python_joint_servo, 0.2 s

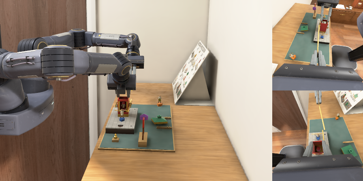R joints 31 68 64 97 131 -44 -47, 489 26 123, 0 70 -71, 100 0 0, 31. L joints 64 69 80 82 140 -75 -78, 510 256 138, 4 -74 -67, -100 -5 0, 4. Torso joints 522. Base. Camera 627 -1510 550, -5 96 -26, 100 6 1
right.servo_j([0.537, 1.186, 1.110, 1.687, 2.291, -0.767, -0.816])
right.gripper.move(0.031)
left.servo_j([1.110, 1.196, 1.400, 1.430, 2.439, -1.314, -1.354])
left.gripper.move(0.004)
torso.move(0.522)
base.move(0.000, 0.000, 0.000)

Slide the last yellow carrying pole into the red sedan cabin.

right.servo_j([0.536, 1.186, 1.109, 1.687, 2.289, -0.766, -0.815])
left.servo_j([1.223, 1.187, 1.421, 1.571, 2.445, -1.301, -1.368])
